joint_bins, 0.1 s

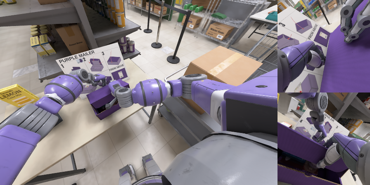R joints 60 32 -85 110 -6 -70 84, 477 -20 927, 34 7 -94, 93 11 35, 72, tips 15 9 127, 21 95 127, 4 97 126, -12 96 122. L joints 69 11 -64 41 71 -43 -26, 610 37 868, 0 0 -100, -71 71 0, 0, tips 11 -48 122, 21 -47 124, 4 -53 127, -13 -51 121. Torso joints 523. Base. Camera 91 -29 1409, 54 -23 -81, -39 -92 0

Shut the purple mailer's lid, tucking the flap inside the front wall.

126 128 127 129 123 127 129 188 128 123 128 128 132 127 128 130 128 128 129 128 128 128 128 128 128 128 128 0 128 128 127 128 128 128 128 128 128 128 128 128 128 128 128 128
